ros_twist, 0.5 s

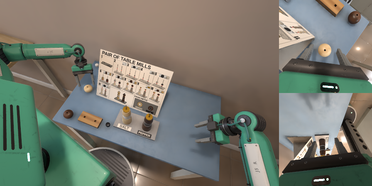R 482 -342 182, -22 45 -87, -90 -44 0, 60. L 423 344 67, -36 -36 -86, -71 71 0, 77. Base. Camera 158 -213 806, 46 28 -84, 57 -82 4

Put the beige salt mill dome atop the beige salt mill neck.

right_twist: {linear: {x: 0.000, y: 0.000, z: 0.000}, angular: {x: 0.00, y: 0.00, z: 0.00}}
right_gripper: {position: 0.060}
left_twist: {linear: {x: 0.000, y: 0.001, z: -0.019}, angular: {x: 0.00, y: 0.00, z: 0.00}}
left_gripper: {position: 0.077}
cmd_vel: {linear: {x: 0.000, y: 0.000}, angular: {z: 0.000}}
